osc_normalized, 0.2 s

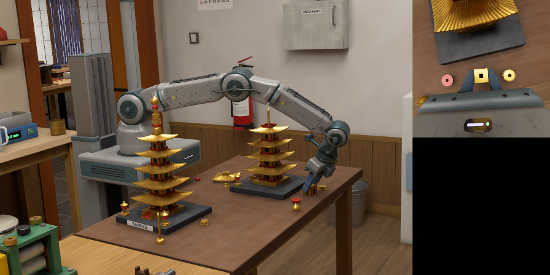R 605 223 29, -49 8 -87, 17 99 0, 31. Base. Camera 1372 -1443 631, -56 80 -22, 82 57 -6

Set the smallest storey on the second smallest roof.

[-0.006, 0.003, 0.100, 0.000, 0.000, 0.000, 0.99, 0.000, 0.000, 0.000]
